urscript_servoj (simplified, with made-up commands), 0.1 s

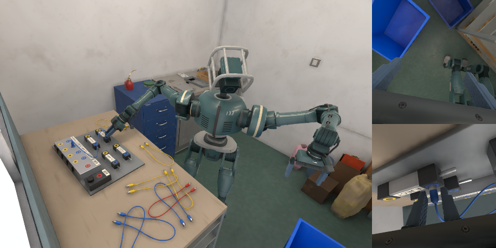R joints 88 135 -107 120 -137 35 -128, 237 -654 65, 56 -50 -65, 66 75 -1, 24. L joints -11 116 23 103 117 -94 21, 381 412 243, 0 0 -100, 0 -100 0, 110. Torso joints 371. Base. Camera 1092 78 817, -83 -22 -52, -30 95 8
right: servoj([1.5446, 2.3524, -1.8623, 2.0981, -2.3896, 0.6108, -2.2340])
right: rq_move(199)
left: servoj([-0.1941, 2.0249, 0.3957, 1.7928, 2.0443, -1.6333, 0.3734])
left: rq_move(0)
set_torso([0.371])
set_base([0.000, 0.000, 0.0000])

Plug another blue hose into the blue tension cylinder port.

right: servoj([1.5409, 2.3575, -1.8587, 2.1030, -2.3870, 0.6110, -2.2353])
set_base([0.000, 0.000, -0.0003])
